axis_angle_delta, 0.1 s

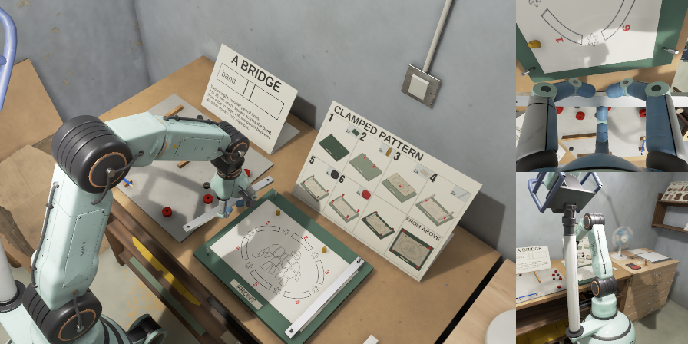R 423 -1 90, 0 1 -100, -79 61 0, 23, tips 0 -19 131, 15 6 130, -19 11 131. Base. Camera -50 -574 1147, 44 45 -78, 72 -70 1

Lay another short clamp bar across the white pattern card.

position: 0.8 -3.5 -0.9; rotation: -0.09 -0.03 1.00 6.2; gripper: 0.8; thumb: 0.0 0.3 -0.1; index: -0.5 0.2 -0.2; middle: 0.9 -0.6 -0.5
base: 0.0 0.0 0.0
